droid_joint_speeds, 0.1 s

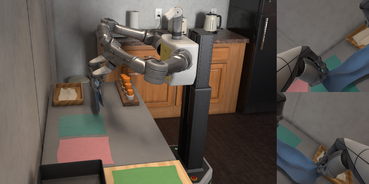R joints 98 40 -77 107 -118 84 -89, 582 19 182, 7 0 -100, 100 0 7, 0, tips 17 40 135, 26 53 136, 10 57 137, -11 52 132. L joints 75 72 -58 120 -118 78 -113, 581 210 183, 7 1 -100, -100 0 -7, 0, tips 19 -49 132, 26 -61 135, 5 -57 134, -11 -53 131. Torso joints 639. Base. Camera 728 1896 853, -21 -90 -38, -98 21 3

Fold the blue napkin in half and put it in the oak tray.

[-0.11, 0.35, -0.02, 0.02, 0.00, -0.21, -0.27, 1.00, 0.000, 0.000, 0.000, 0.000, 0.000, 0.000, 0.000, 0.000, 0.000, 0.000, 0.000, 0.000, 0.13, -0.43, -0.05, -0.20, -0.17, 0.16, 0.16, 1.00, 0.000, 0.000, 0.000, 0.000, 0.000, 0.000, 0.000, 0.000, 0.000, 0.000, 0.000, 0.000, 0.000, 0.000, 0.000, 0.00]
